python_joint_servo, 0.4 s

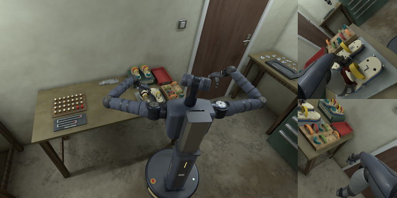R joints 84 83 -63 116 99 -72 -1, 461 -331 169, 0 0 -100, 82 57 0, 82, tips 15 -2 124, 24 95 125, 6 95 125, -10 41 66, -21 39 59. L joints 77 74 -78 110 111 -62 -45, 458 265 46, 1 0 -100, -27 96 -1, 51, tips 15 -13 124, 24 -78 125, 6 -79 125, -10 -43 56, -22 -42 51. Torso joints 593. Base. Camera -714 337 1143, 71 -7 -70, -6 -100 4
right.servo_j([1.461, 1.446, -1.107, 2.020, 1.725, -1.248, -0.019])
right.gripper.move(0.082)
right.move_thumb(0.015, -0.002, 0.124)
right.move_index(0.024, 0.095, 0.125)
right.move_middle(0.006, 0.095, 0.125)
right.move_ring(-0.010, 0.041, 0.066)
right.move_little(-0.021, 0.039, 0.059)
left.servo_j([1.344, 1.285, -1.363, 1.923, 1.938, -1.080, -0.782])
left.gripper.move(0.051)
left.move_thumb(0.015, -0.013, 0.124)
left.move_index(0.024, -0.078, 0.125)
left.move_middle(0.006, -0.079, 0.125)
left.move_ring(-0.010, -0.043, 0.056)
left.move_little(-0.022, -0.042, 0.051)
torso.move(0.593)
base.move(0.000, 0.000, 0.000)

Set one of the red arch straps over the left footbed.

right.move_index(0.023, 0.095, 0.125)
right.move_middle(0.006, 0.096, 0.125)
right.move_ring(-0.010, 0.040, 0.066)
left.servo_j([1.323, 1.284, -1.370, 1.920, 1.928, -1.058, -0.794])
left.gripper.move(0.036)
left.move_thumb(0.015, -0.024, 0.123)
left.move_index(0.024, -0.073, 0.125)
left.move_middle(0.006, -0.072, 0.124)
